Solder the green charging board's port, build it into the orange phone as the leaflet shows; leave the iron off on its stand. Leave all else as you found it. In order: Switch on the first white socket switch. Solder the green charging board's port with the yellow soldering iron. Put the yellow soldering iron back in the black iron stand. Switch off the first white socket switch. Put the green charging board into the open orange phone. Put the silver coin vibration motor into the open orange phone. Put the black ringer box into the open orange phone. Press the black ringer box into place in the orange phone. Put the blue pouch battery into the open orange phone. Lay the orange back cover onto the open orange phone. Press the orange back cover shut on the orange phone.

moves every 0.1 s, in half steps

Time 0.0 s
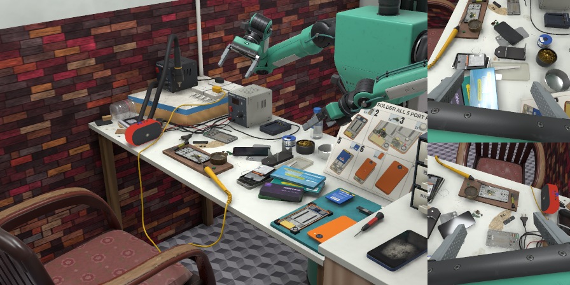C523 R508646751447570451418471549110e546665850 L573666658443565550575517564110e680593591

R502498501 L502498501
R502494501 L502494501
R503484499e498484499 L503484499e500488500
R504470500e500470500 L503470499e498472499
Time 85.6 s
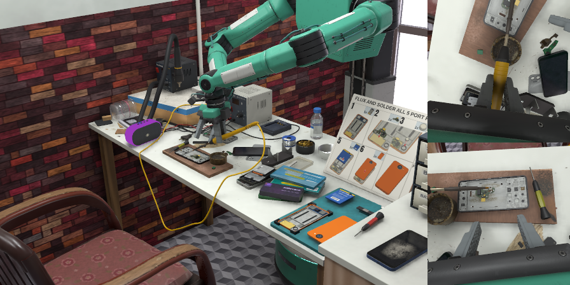C523 R478705724463582456424500565060e498641839 L496692689511599493555500584018e565600652

L503516499
hold
hold
hold
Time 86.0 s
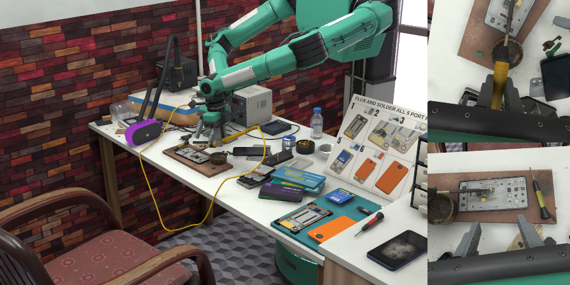C523 R478705724463582456424500565060e498641839 L496694689511599493554500584018e565602652

L503502499
L504504500
L504502500
hold
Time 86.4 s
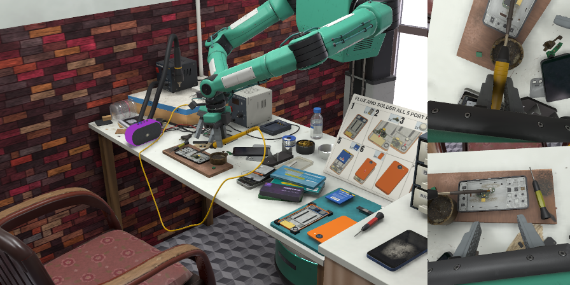C523 R478705724463582456424500565060e498641839 L496695689511599493554500584018e565602652

hold
L502498501
hold
hold
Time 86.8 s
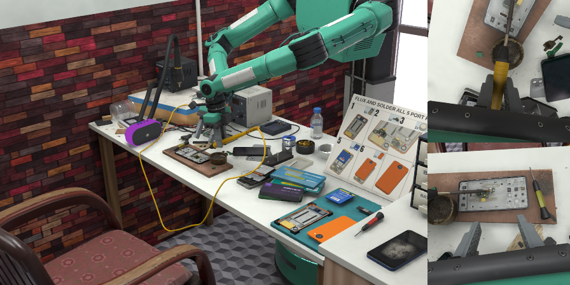C523 R478705724463582456424500565060e498641839 L496695689511599493554500584018e565602652

L502500501
L502502501
L502502501
hold
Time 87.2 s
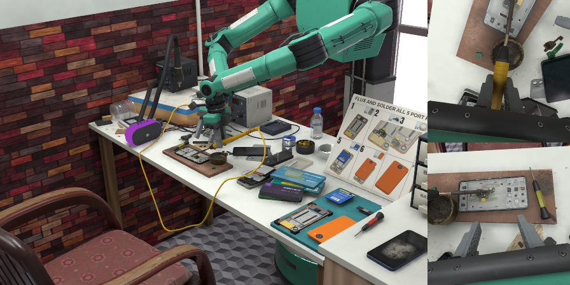C523 R478705724463582456424500565060e498641839 L496696689510599493554500584018e565603653

hold
hold
hold
hold
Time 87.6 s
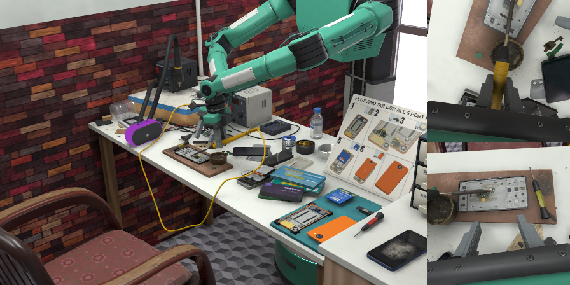C523 R478705724463582456424500565060e498641839 L496696689510599493554500584018e565603653

hold
hold
hold
hold
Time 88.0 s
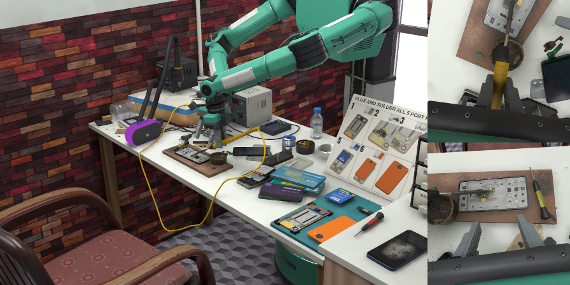C523 R478705724463582456424500565060e498641839 L496696689510599493554500584018e565603653

hold
hold
hold
hold
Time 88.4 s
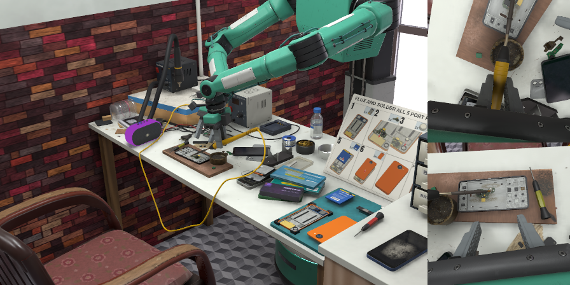C523 R478705724463582456424500565060e498641839 L496696689510599493554500584018e565603653

L503496499
L503494499
L503494499
hold
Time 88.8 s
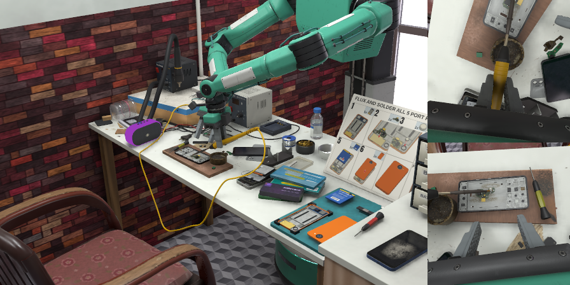C523 R478705724463582456424500565060e498641839 L496695689511599493554500584018e565602652

L503496499
hold
hold
hold
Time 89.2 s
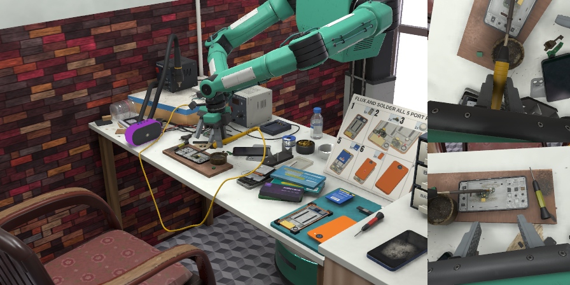C523 R478705724463582456424500565060e498641839 L496695688511599493554500584018e566602652

L504502500
L504504500
hold
hold
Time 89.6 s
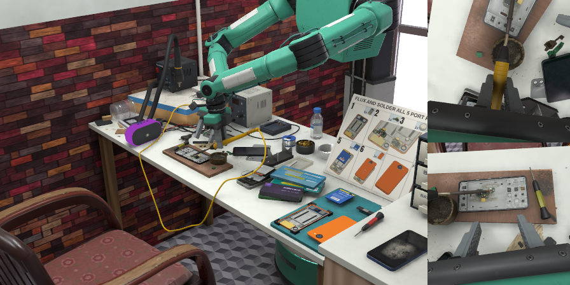C523 R478705724463582456424500565060e498641839 L497696688510599493554500584018e566603652

L502498501
hold
hold
hold
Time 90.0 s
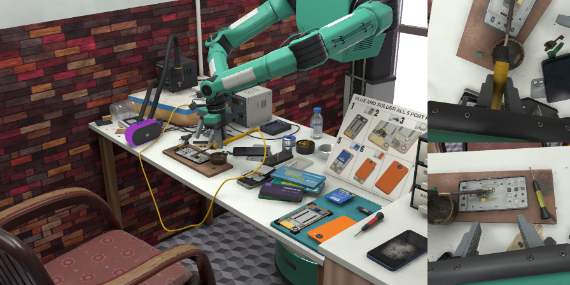C523 R478705724463582456424500565060e498641839 L496696688510599493554500584018e566603652

L503496499
L502494501
L502494501
hold
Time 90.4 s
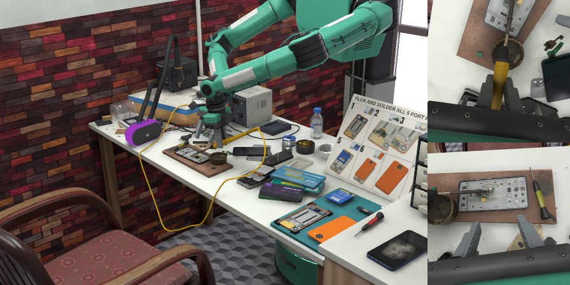C523 R478705724463582456424500565060e498641839 L496695689511599493554500584018e566602652

hold
hold
hold
L503500499
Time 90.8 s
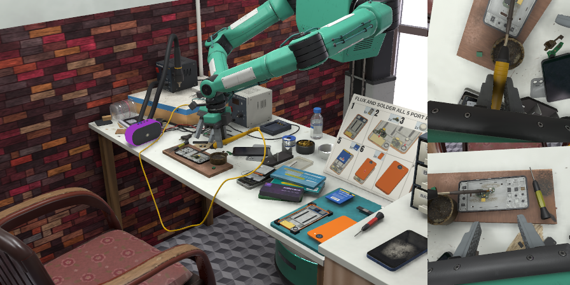C523 R478705724463582456424500565060e498641839 L496695688511599493554500584018e566602652

L503502499
L503502499
hold
hold
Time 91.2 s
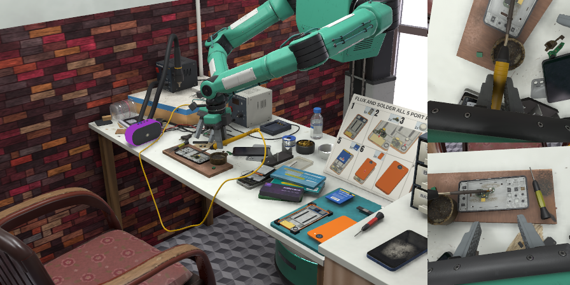C523 R478705724463582456424500565060e498641839 L496696688510599493554500584018e566603652

hold
hold
hold
hold
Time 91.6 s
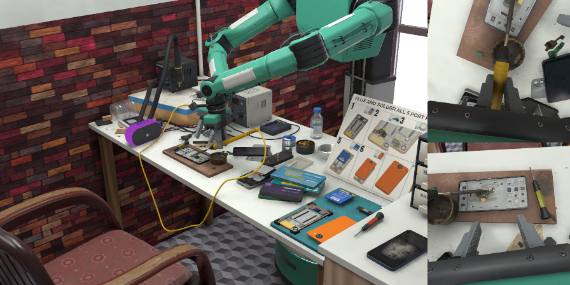C523 R478705724463582456424500565060e498641839 L497696688510599493554500584018e566603652

hold
hold
hold
hold
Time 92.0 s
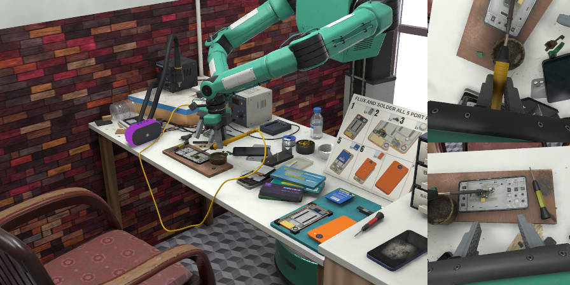C523 R478705724463582456424500565060e498641839 L497696688510599493554500584018e566603652

hold
hold
hold
hold
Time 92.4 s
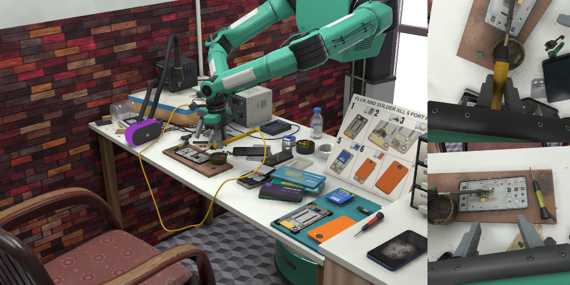C523 R478705724463582456424500565060e498641839 L497696688510599493554500584018e566603652

hold
hold
hold
hold
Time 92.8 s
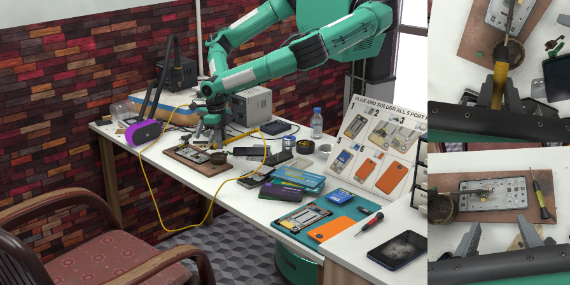C523 R478705724463582456424500565060e498641839 L497696688510599493554500584018e566603652

hold
hold
hold
hold
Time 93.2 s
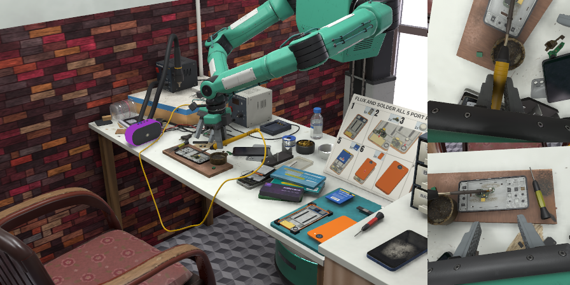C523 R478705724463582456424500565060e498641839 L497696688510599493554500584018e566603652

hold
hold
hold
hold
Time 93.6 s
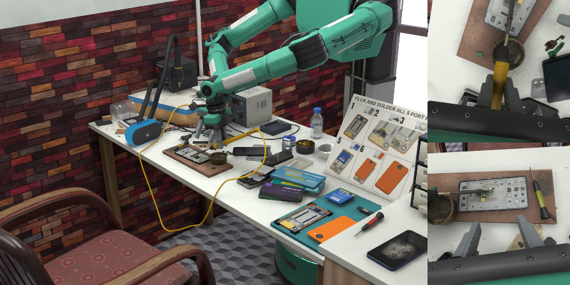C523 R478705724463582456424500565060e498641839 L497696688510599493554500584018e566603652

hold
hold
hold
hold
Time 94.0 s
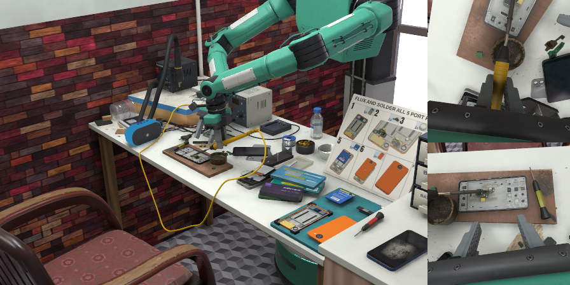C523 R478705724463582456424500565060e498641839 L497696688510599493554500584018e566603652

L502496501
L502494501
L503494499
L505496499
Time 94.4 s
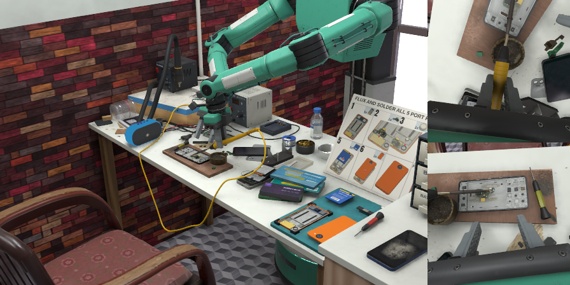C523 R478705724463582456424500565060e498641839 L497695688511599493554500584018e566602652

hold
L503498499
hold
hold
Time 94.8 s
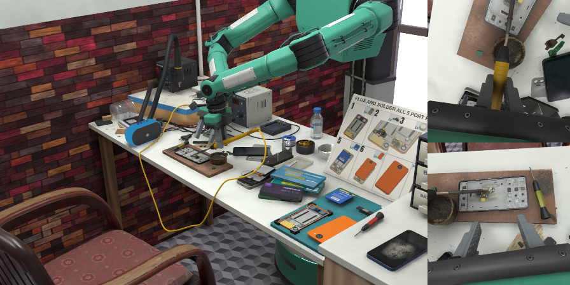C523 R478705724463582456424500565060e498641839 L497695688511599493554500584018e566602652

L502500501
L502502501
L503502499
hold
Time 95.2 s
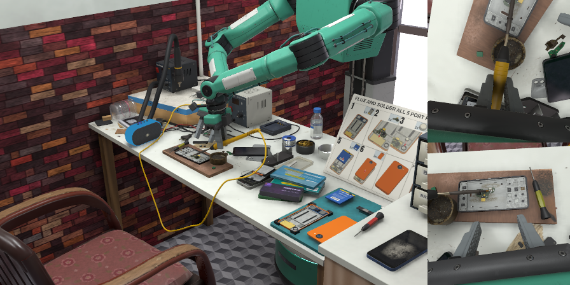C523 R478705724463582456424500565060e498641839 L497696688510599493554500584018e566603652

hold
hold
hold
hold
